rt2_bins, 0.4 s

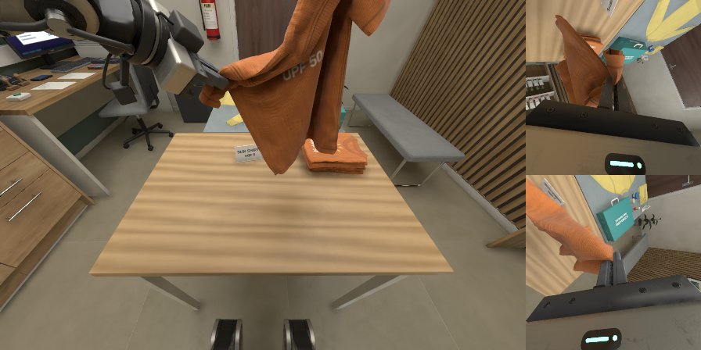R 482 -121 544, 71 -13 -69, 68 -12 72, 3. L 483 83 342, 67 -48 -57, 75 43 51, 5. Base. Head 0 46. Camera 121 0 453, 70 0 -72, 0 -100 0

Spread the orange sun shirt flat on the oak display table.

0 128 132 131 129 131 117 255 127 82 97 84 135 120 255 128 128 128 128 128
